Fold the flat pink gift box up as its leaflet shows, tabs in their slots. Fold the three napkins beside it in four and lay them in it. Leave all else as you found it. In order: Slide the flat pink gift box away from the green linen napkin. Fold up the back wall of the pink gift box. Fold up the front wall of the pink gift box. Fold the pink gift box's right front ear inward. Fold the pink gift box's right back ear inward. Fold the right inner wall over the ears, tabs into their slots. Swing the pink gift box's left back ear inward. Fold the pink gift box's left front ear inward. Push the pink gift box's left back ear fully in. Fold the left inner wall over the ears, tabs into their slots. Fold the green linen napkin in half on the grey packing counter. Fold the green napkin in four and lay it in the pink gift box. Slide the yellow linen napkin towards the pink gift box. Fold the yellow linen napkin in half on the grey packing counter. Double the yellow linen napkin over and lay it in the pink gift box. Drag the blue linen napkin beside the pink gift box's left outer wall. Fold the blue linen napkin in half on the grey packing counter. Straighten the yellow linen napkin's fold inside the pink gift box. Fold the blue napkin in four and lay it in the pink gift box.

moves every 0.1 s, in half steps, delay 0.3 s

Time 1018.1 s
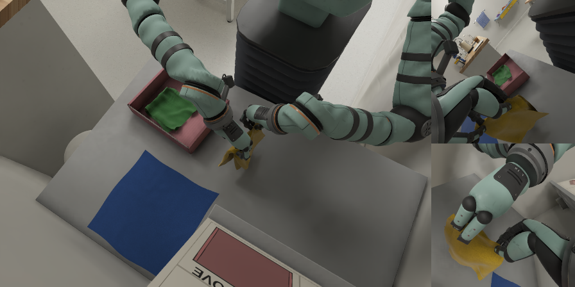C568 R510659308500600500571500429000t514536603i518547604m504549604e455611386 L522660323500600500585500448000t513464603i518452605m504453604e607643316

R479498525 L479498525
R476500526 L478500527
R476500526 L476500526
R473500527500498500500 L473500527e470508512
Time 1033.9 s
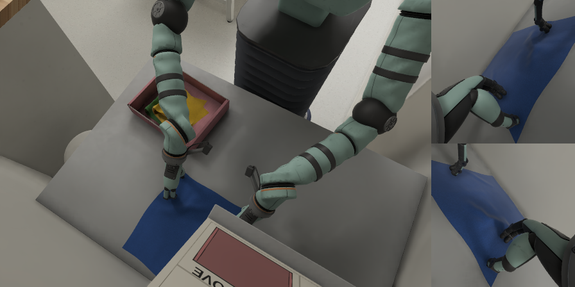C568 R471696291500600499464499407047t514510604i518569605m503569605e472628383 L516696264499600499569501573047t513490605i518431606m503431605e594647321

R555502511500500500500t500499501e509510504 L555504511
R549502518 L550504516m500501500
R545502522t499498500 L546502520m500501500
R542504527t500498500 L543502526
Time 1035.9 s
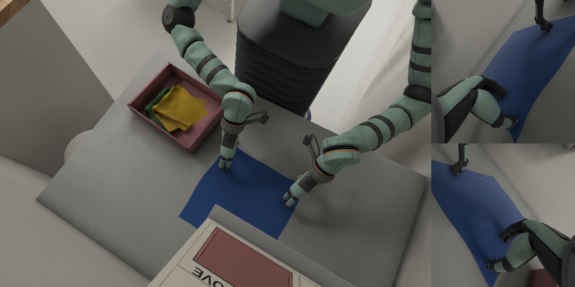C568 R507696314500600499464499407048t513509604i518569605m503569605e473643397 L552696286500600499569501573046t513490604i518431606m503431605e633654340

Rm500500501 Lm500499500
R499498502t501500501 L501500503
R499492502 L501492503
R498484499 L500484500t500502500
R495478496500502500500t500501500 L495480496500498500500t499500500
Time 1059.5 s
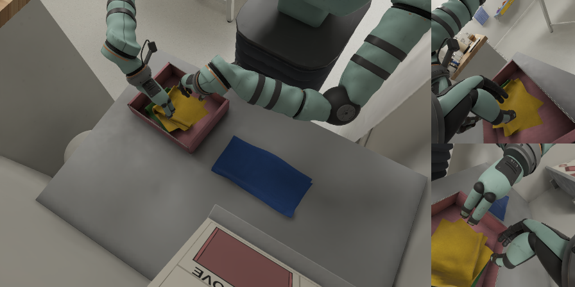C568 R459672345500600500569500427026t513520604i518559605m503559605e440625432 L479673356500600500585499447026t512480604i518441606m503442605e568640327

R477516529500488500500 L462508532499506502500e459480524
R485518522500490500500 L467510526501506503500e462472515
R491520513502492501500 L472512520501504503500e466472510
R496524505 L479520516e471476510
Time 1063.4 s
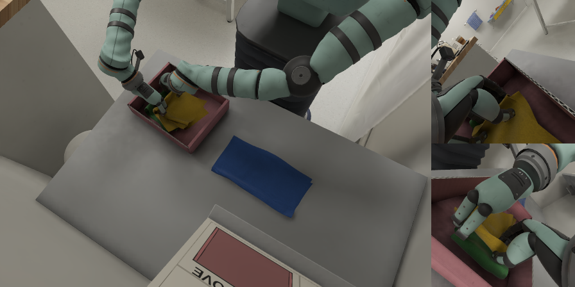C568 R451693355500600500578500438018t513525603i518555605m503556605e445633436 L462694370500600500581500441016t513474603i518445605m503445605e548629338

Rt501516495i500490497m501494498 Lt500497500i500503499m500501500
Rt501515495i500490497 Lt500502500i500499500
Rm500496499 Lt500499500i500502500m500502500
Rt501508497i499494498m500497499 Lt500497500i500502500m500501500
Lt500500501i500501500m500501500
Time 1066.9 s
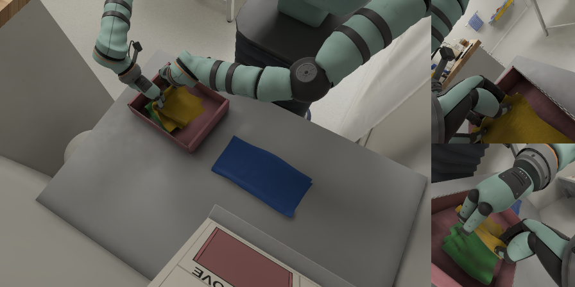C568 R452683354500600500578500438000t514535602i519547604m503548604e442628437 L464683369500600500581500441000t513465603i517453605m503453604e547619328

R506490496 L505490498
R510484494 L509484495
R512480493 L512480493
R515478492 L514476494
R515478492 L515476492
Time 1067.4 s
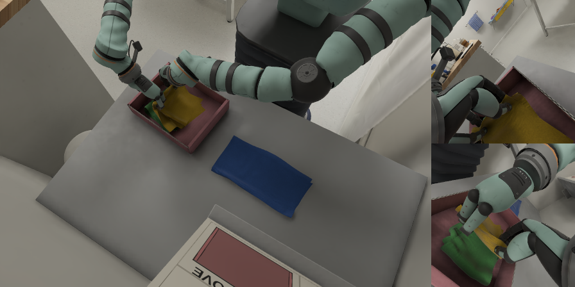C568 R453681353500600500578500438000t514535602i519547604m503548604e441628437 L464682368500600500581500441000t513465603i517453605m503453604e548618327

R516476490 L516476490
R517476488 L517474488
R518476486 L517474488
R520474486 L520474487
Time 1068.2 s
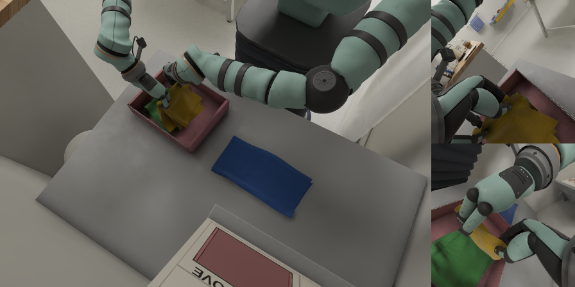C568 R459672348500600500578500438000t514535602i519547604m503548604e440624433 L471672363500600500581500441000t513465603i517453605m503453604e553612317

R524474483 L526474484
R526478484 L526478484
R526480484 L525482486
R526482484 L525484486
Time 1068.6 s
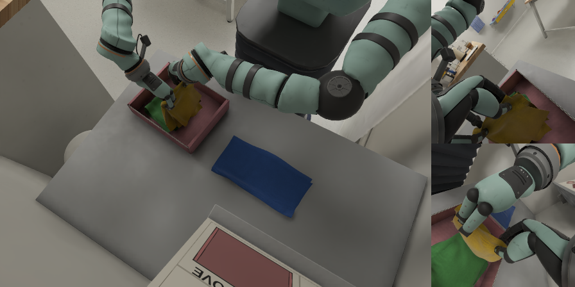C568 R464667345500600500578500438000t514535602i519547604m503548604e439622429 L475667360500600500581500441000t513465603i517453605m503453604e558608312

R525486486 L526486484
R525488486 L525488486
R523490485 L522490486
R521490484 L522492486
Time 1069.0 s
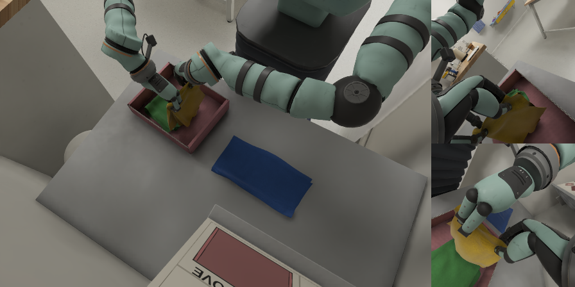C568 R469663341500600500578500438000t514535602i519547604m503548604e440622425 L480664356500600500581500441000t513465603i517453605m503453604e562606308

R520492486 L522492486
R521494488 L520494487
R518494491 L518496491
L511496496
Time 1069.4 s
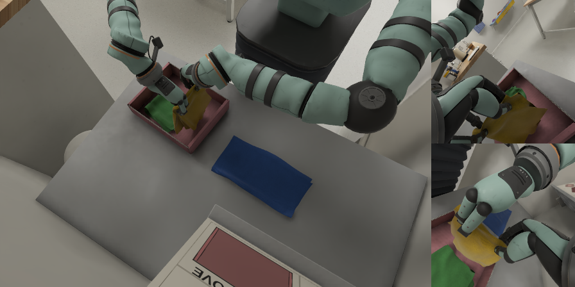C568 R473662337500600500578500438000t514535602i519547604m503548604e440622421 L485662353500600500581500441000t513465603i517453605m503453604e567605305

R504496500
hold
hold
hold
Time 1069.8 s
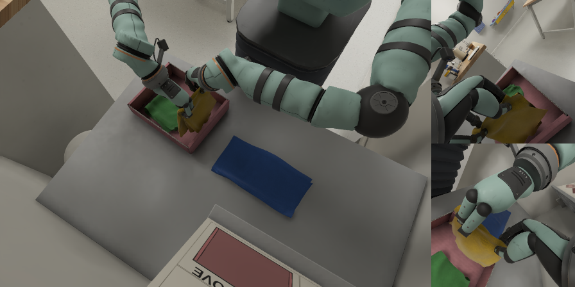C568 R476662336500600500578500438000t514535602i519547604m503548604e441622419 L487662351500600500581500441000t513465603i517453605m503453604e569605303

R503498499
hold
hold
hold
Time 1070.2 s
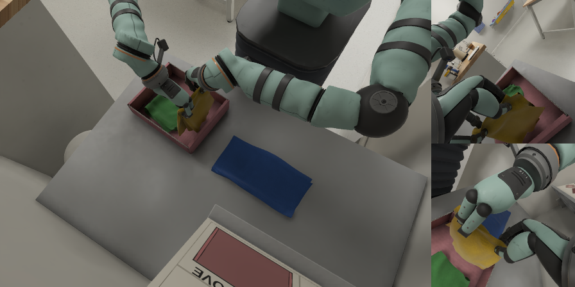C568 R476662336500600500578500438000t514535602i519547604m503548604e441622419 L487662351500600500581500441000t513465603i517453605m503453604e569605304

hold
hold
hold
hold
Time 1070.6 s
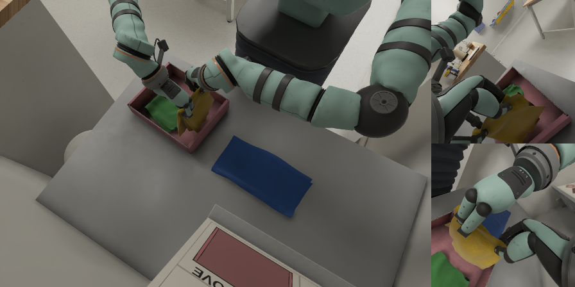C568 R476662336500600500578500438000t514535602i519547604m503548604e441622419 L487662351500600500581500441000t513465603i517453605m503453604e569605304

R505502498 L506502496
R507508495 L510508494
R508512493 L510512494
R507512495 L507514495
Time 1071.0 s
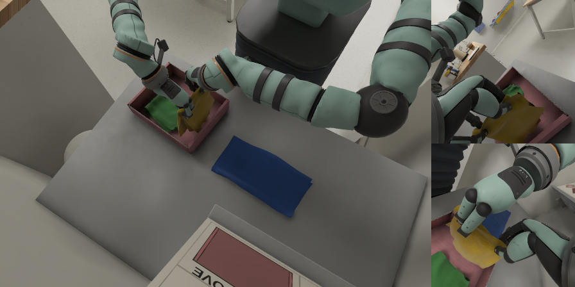C568 R476662336500600500578500438000t514535602i519547604m503548604e441622419 L487662351500600500580500441000t513465603i517453605m503453604e569605303

R505514498 L504514497
R502516501 L501516503
R497518505 L497518505
R494516508 L496516507
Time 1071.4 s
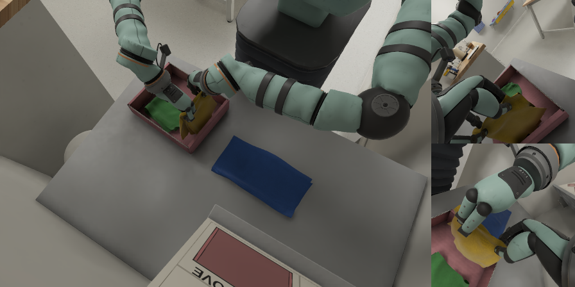C568 R477665334500600500578500438000t514535602i519547604m503548604e443624418 L488665349500600500580500441000t513465603i517453605m503453604e570607303

R490512511 L490510511
R488506512 L487506514
R482502514 L483504516
R480502517 L480502517
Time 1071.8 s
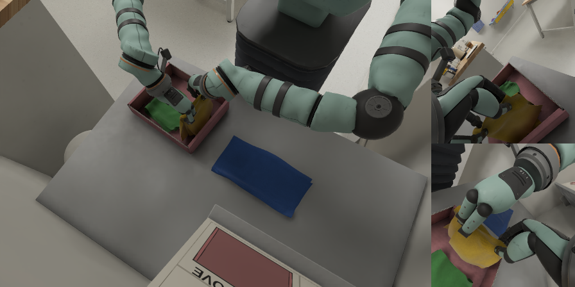C568 R476669335500600500578500438000t514535602i519547604m503548604e443626420 L487669350500600500581500441000t513465603i517453605m503453604e569610305

R478502518 L480502519
R478502518 L480502519
R480504519 L480504517
R480506519 L480504517
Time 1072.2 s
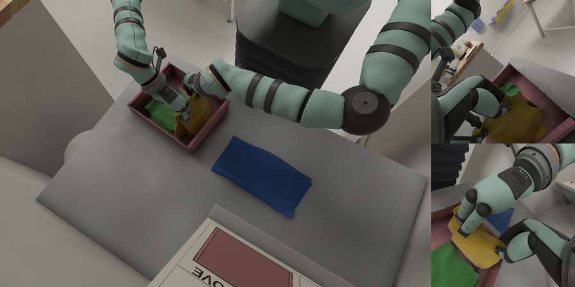C568 R471671338500600500578500438000t514535602i519547604m503548604e442626423 L483671354500600500580500441000t513465603i517453605m503453604e564611309

R480506517 L480504517
R480506517 L480506519
R480508517 L480508519
R480508517 L480510517
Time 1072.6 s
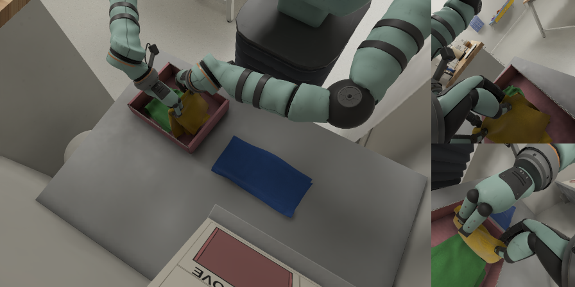C568 R466672342500600500578500438000t514535602i519547604m503548604e441626428 L477673358501600500580500441000t513465603i517453605m503453604e559613313

R480510517 L481510515
R481512515 L483510516
R482512514 L483512516
R483514516 L484514514
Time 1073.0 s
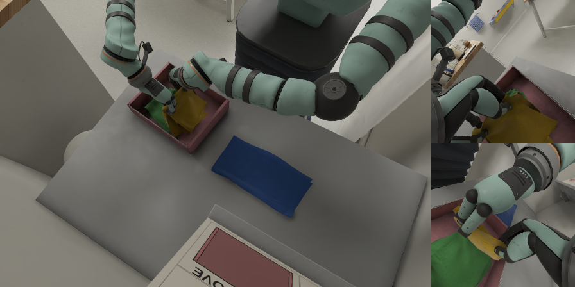C568 R461675346500600500578499438000t514535602i519547604m503548604e441626431 L472675361501600500580500441000t513465603i517453605m503453604e554615318

R484514514 L484514514
R485514513 L486514515
R487516514 L487514514
R487516514 L487514514
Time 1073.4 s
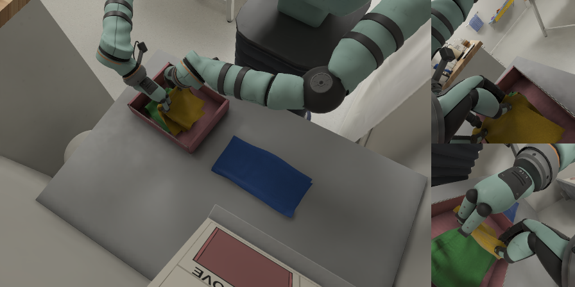C568 R456679350500600500578500438000t514535602i519547604m503548604e441627434 L468679365501600500580500441000t513465603i517453605m503453604e550617323

R488514512 L487514514e483502525
R488512512 L489512513e482496522
R488512512 L490512511e484498523
R488512510 L488510510e485500526
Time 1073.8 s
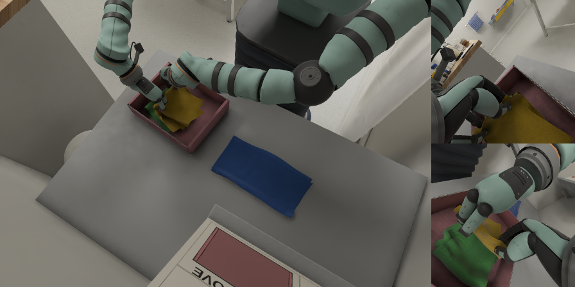C568 R453683352500600500578499438000t514535602i519547604m503548604e442628436 L464683368500600500580500441000t513465603i517453605m503453604e547619329

R490510511 L488510510e487504527
R490508511 L491510509
R491508509 L493508510
R492508507 L493508510
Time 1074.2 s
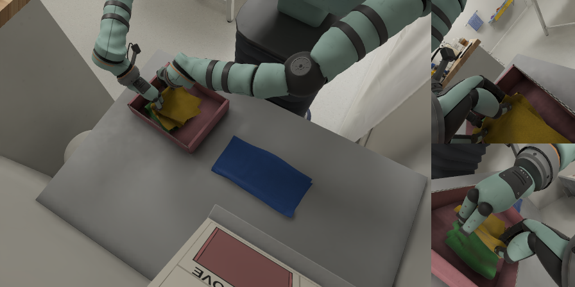C568 R450686355500600500578499438000t514535602i519547604m503548604e442629437 L461686370500600500581500441000t513465603i517453605m503453604e544619334

R492508507 L492508507
R494506508 L494506508
hold
R502498501
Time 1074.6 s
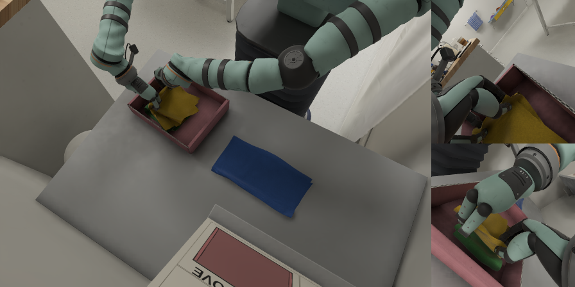C568 R447689357500600500578499438000t514535602i519547604m503548604e443630438 L458689372500600500580500441000t513465603i517453605m503453604e542621339

hold
hold
R502496501 Lt502486494
L504496500t501491496i501508497m500503499
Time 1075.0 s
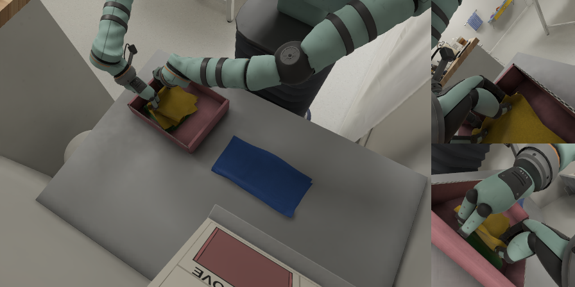C568 R446690357500600500578500438000t514535602i519547604m503548604e443630438 L457690373500600500580500441000t513465603i517453605m503453604e542621341

Lt500501500i501500499m500498500
L505494498t500506501i501497500m500496500
L505492498t499512502i500491501m500492501
L504492500t499509502i500495501m500496501
L504490500t500508501i500494501m500494501
L504488500t500504500i500497500m500497500
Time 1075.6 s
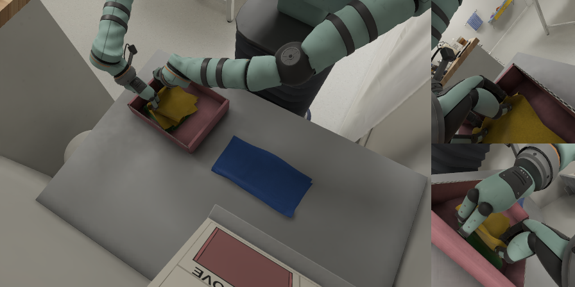C568 R446690357500600500578500438000t514535602i519547604m503548604e443630438 L458690372500600500581500441005t513468603i518451605m503450605e542621340

L504484500
L504480500
L507476499
L507474499
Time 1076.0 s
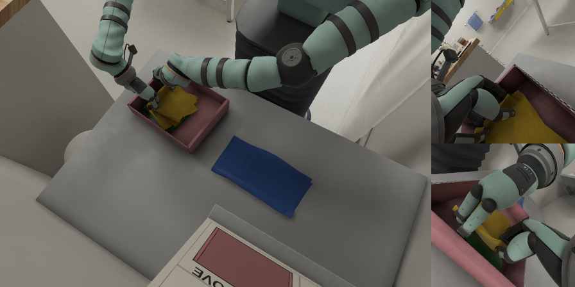C568 R446690357500600500578500438000t514535602i519547604m503548604e443630438 L458688372500600500581500441021t512478605i518444606m503444605e542620338

L505482498
hold
hold
L504496502
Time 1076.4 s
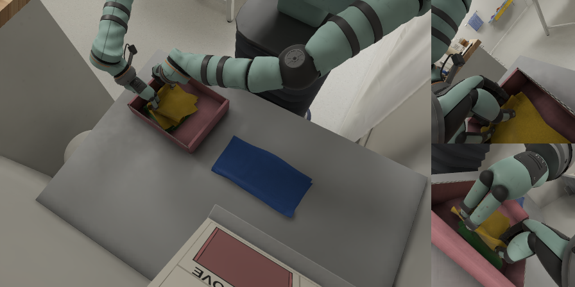C568 R446690357500600500578500438000t514535602i519547604m503548604e443630438 L459684372500600500581500441022t512478605i518444605m503444605e542617335

hold
Le505520507
Le513540515
Le515548523
Le515546529
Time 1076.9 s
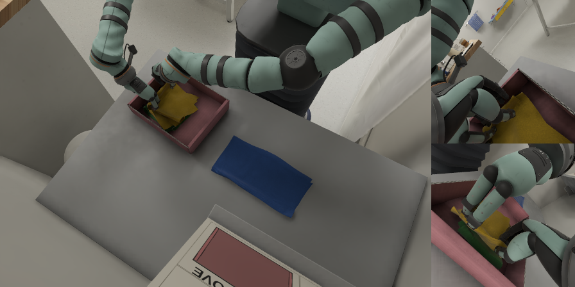C568 R446690357500600500578500438000t514535602i519547604m503548604e443630438 L459683372500600500580500441022t512478605i518444605m503444605e543619335

Le513544533
Le507532530
hold
hold
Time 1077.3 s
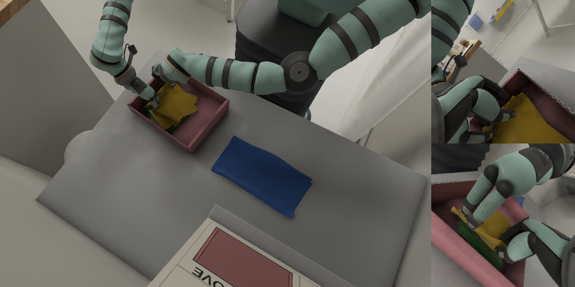C568 R446690357500600500578500438000t514535602i519547604m503548604e443630438 L459683372500600500580500441022t512478605i518444605m503444605e547629341

hold
L511492496t500501500i500499500m500499500
L523486494499498502500t500502500i500498500m500498500e517504470
L533484492499496502500e524500456
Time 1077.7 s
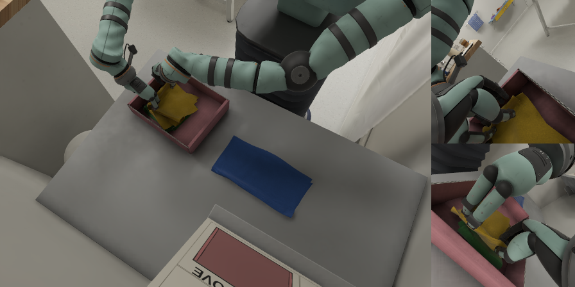C568 R446690357500600500578500438000t514535602i519547604m503548604e443630438 L459683372500600500580500441022t512478605i518444605m503444605e547631343

L537486487500496500500i500498500m500498500e525496454
L540486486501496498500t500502500i500498500m500498500e527500458
L542488487501496498500i500498500m500498500e532506462
L543490485500496500500t500502500i500498500m500498500
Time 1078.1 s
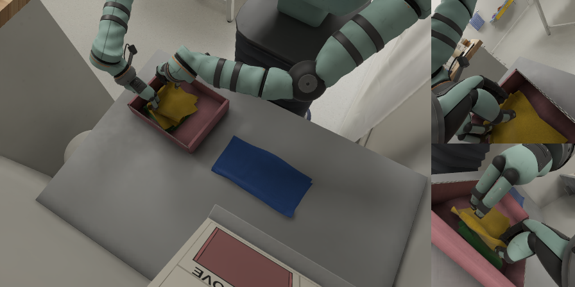C568 R446690357500600500578500438000t514535602i519547604m503548604e443630438 L464681369499600499582500443025t512480605i518442605m503442605e552631334

L543490485500496500500t500502500
L541490484i500498500m500498500
L538492485501498498500t501502500
L533494487501496498500
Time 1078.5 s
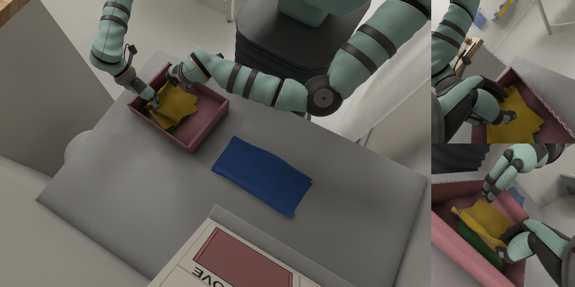C568 R446690357500600500578500438000t514535602i519547604m503548604e443630438 L473679366500600499584500446030t512482605i518439605m503439605e560633326

L527496491i500499500m500499500
L518498495t500501500
hold
hold
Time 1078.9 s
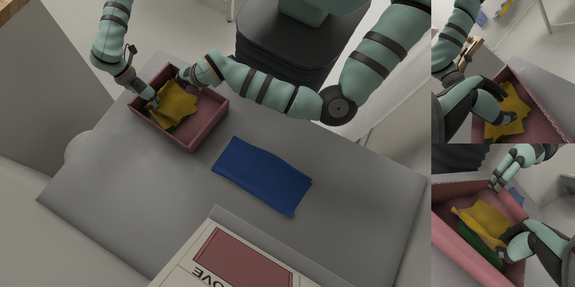C568 R446690357500600500578500438000t514535602i519547604m503548604e443630438 L480678363500600500585500447033t513483605i518438605m503438605e566634321

L502496501
L502496501500498500500
L499496497501492503500
L497496492501488503500
L496498489499484502500
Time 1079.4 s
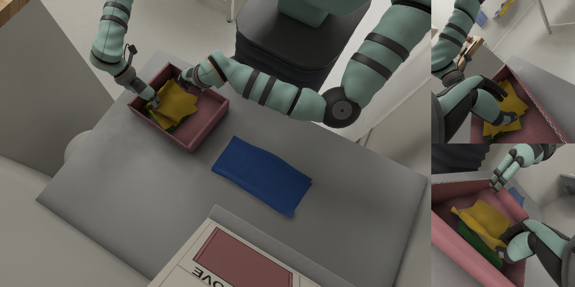C568 R446690357500600500578500438000t514535602i519547604m503548604e443630438 L481678363500600500585499447034t513484605i518437605m503437605e567634321

L495498491499482502500i500501500m500501500
L495496491501482503500
L496498489501480503500t500499500
L496498489499478502500
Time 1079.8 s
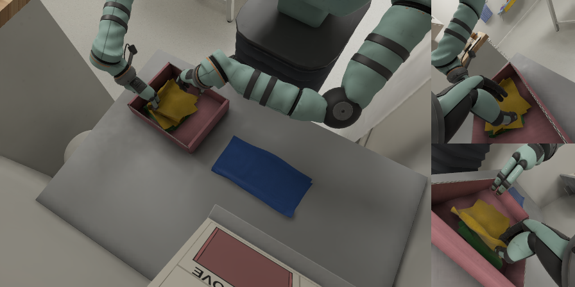C568 R446690357500600500578500438000t514535602i519547604m503548604e443630438 L480678361499600500590501456034t513484605i518437605m503437605e568636322

L495496488499476502500
L494498486501474503500
L494498486501474503500
L493498488499474502500
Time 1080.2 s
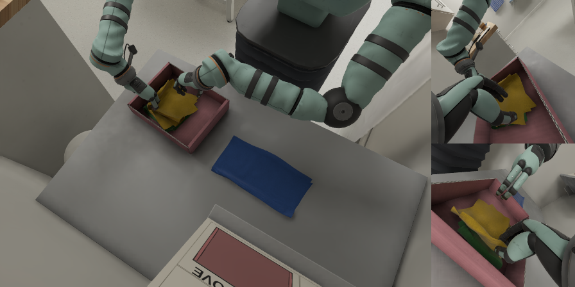C568 R446690357500600500578500438000t514535602i519547604m503548604e443630438 L478678359498600500596502471032t513483605i518438605m503438605e569638323

L493498488499472502500t500499500i500501500m500501500
L494498486501472503500
L494498486501472503500
L493498488498470504500
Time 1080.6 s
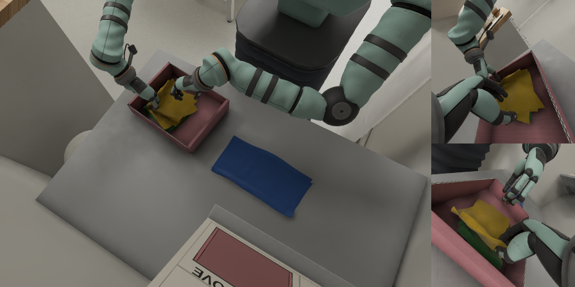C568 R446690357500600500578500438000t514535602i519547604m503548604e443630438 L476679356497600500600503491032t513483605i518438605m503438605e569640326

L494498486498470504500
L494500486499472502500
L493502488499472502500t500499500i500501500m500501500
L493502488498470504500
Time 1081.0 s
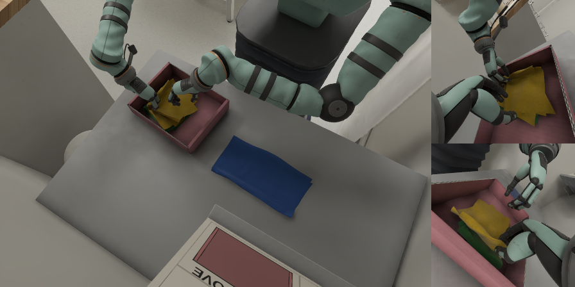C568 R446690357500600500578500438000t514535602i519547604m503548604e443630438 L474679352495600499599505514030t513482605i518439605m503439605e568643330

L492504489498472504500
L492506489497474501500
L494506490497474501500e482494514
L493506492498474504500e481484502
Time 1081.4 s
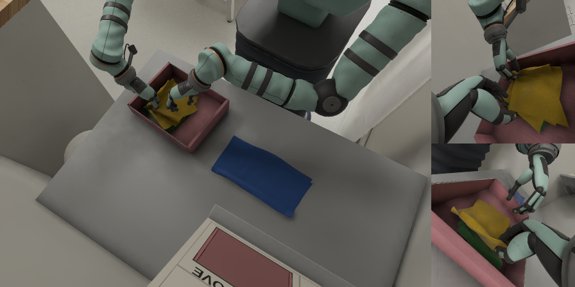C568 R446690357500600500578500438000t514535602i519547604m503548604e443630438 L472680349493600498593507536029t513482605i518440605m503440605e567646336

L494506490498476504500e479482498
L494506490499478502500e479484498
L493506492499478502500e478484500
L495506493499480502500e480486504
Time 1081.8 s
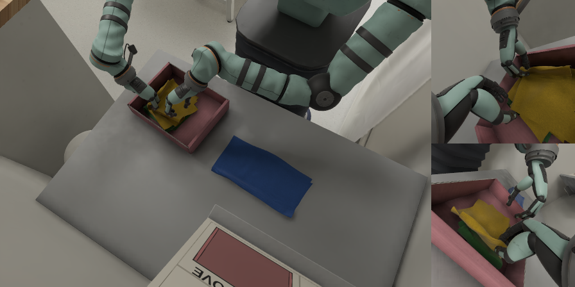C568 R446690357500600500578500438000t514535602i519547604m503548604e443630438 L469682347493600495584509553029t513482605i518440605m503440605e563644337

L496506494499482502500t500499500i500501500e483490507
L497504496499484502500m500501500
L497502496499486502500e485490508
L499500497
